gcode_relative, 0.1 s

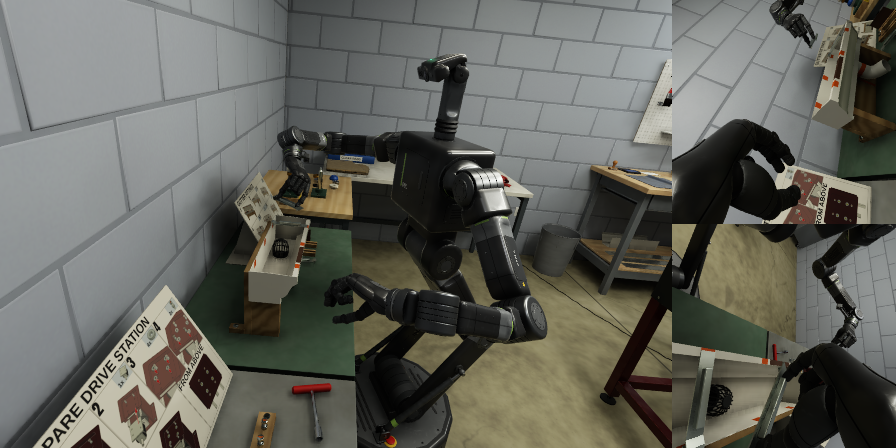R 414 -177 338, 44 27 -85, -57 82 -3, 51, tips 15 -2 125, 15 83 125, 6 45 63, -10 42 56, -22 42 51. L 417 378 301, 64 -30 -71, -15 85 -50, 22, tips 15 -28 125, 24 -65 126, 6 -65 126, -10 -40 66, -22 -39 59. Base. Camera 637 971 772, -30 -87 -40, -95 28 9

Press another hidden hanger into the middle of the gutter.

T1 G91 G1 X4.4 Y15.5 Z-7.1 A1.5 B-0.6 C5.7 S36.1
T2 G91 G1 X0.0 Y0.0 Z0.0 A0.0 B0.0 C0.0 S21.9
